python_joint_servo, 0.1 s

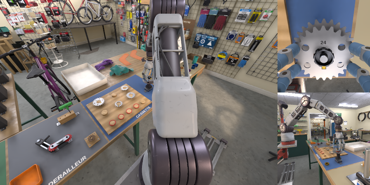R joints 44 49 80 -1 52 46, 695 -460 128, -2 0 -100, 1 -100 0, 74, tips 19 -44 147, 18 47 147, -18 46 147, -18 -46 147. Torso joints 515. Base. Camera 212 132 631, 54 -52 -67, -70 -72 0
arm.servo_j([0.766, 0.849, 1.397, -0.019, 0.908, 0.805])
arm.gripper.move(0.074)
arm.move_thumb(0.019, -0.044, 0.147)
arm.move_index(0.018, 0.047, 0.147)
arm.move_middle(-0.018, 0.046, 0.147)
arm.move_ring(-0.018, -0.046, 0.147)
torso.move(0.515)
base.move(0.000, 0.000, 0.000)

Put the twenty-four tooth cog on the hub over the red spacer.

arm.servo_j([0.769, 0.852, 1.407, -0.008, 0.886, 0.795])
arm.gripper.move(0.060)
arm.move_thumb(0.019, -0.033, 0.146)
arm.move_index(0.018, 0.026, 0.145)
arm.move_middle(-0.018, 0.027, 0.145)
arm.move_ring(-0.018, -0.023, 0.144)
